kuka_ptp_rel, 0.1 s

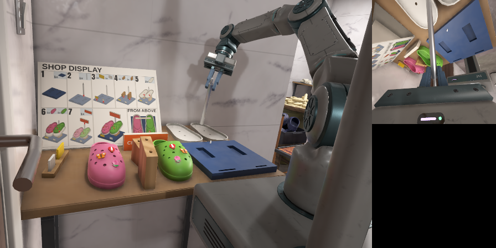R joints 33 55 49 62 -10 94 -139, 620 -18 1041, -34 43 -83, -57 -80 -19, 15. Torso joints 525. Camera -248 420 1159, 89 -37 -27, -35 -93 11

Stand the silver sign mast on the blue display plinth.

PTP_REL {A1 -0.02, A2 1.24, A3 -0.21, A4 -2.38, A5 1.88, A6 3.17, A7 1.98}
GRIP(0.4)
